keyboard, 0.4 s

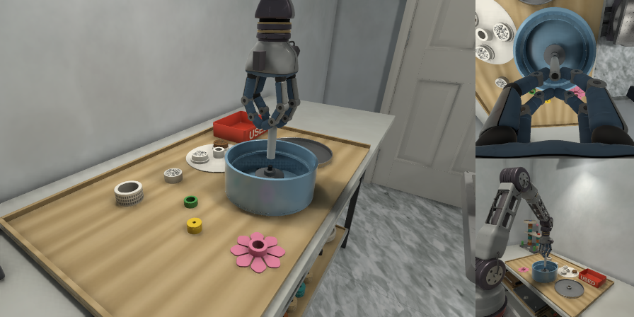R 64 181 540, 0 100 0, 79 -1 -61, 11, tips 19 -13 147, 18 14 147, -18 4 144, -18 -7 144. Base. Camera 362, 1 44 90, 100 -1 0

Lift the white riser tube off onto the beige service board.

> a24 r30 s27 e14 x11
